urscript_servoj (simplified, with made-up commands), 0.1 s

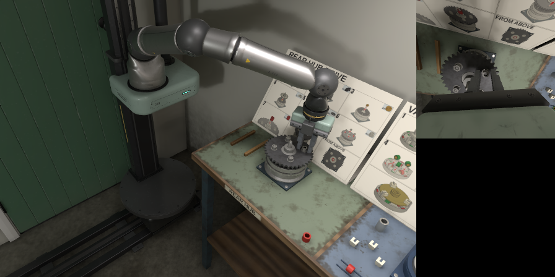R joints 8 64 52 61 -47 74 -71, 692 173 912, 1 0 -100, 95 31 1, 23. Torso joints 510. Base. Camera 1063 -514 1559, -59 48 -65, 62 78 1
servoj([0.1403, 1.1151, 0.9061, 1.0590, -0.8285, 1.2947, -1.2344])
rq_move(201)
set_torso([0.510])
set_base([0.000, 0.000, 0.0000])

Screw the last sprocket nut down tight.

servoj([0.1617, 1.1373, 0.9674, 1.0637, -0.8859, 1.3137, -1.7218])
